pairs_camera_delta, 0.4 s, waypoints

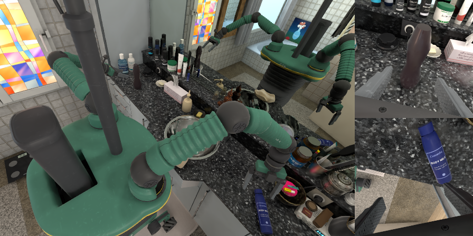R 362 324 775, -17 87 46, 94 28 -18, 110. L -413 -343 1344, 60 3 80, 63 60 -50, 81. Base. Camera 1743, 9 -69 -72

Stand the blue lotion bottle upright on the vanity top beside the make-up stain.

R: position x=+72 y=+102 z=+10 rotation rx=-4.9 ry=-10.4 rz=-6.9 | L: position x=+0 y=+0 z=+0 | base forward=+0 left=+0 turn_left=+0.0
